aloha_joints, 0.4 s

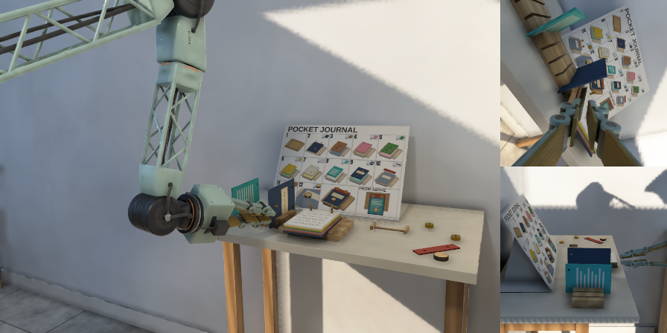R joints 12 65 134 4 -94 -60, 832 -201 72, 93 -28 -25, 7 -52 85, 13. Torso joints 158. Base. Camera -139 -732 423, 85 49 -19, 50 -87 -4
[0.214, 1.140, 2.330, 0.077, -1.646, -1.045, 0.07, 0.158, 0.000, 0.000, 0.000]

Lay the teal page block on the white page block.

[0.121, 1.072, 2.353, 0.016, -1.503, -0.384, 0.07, 0.157, 0.000, 0.000, 0.000]
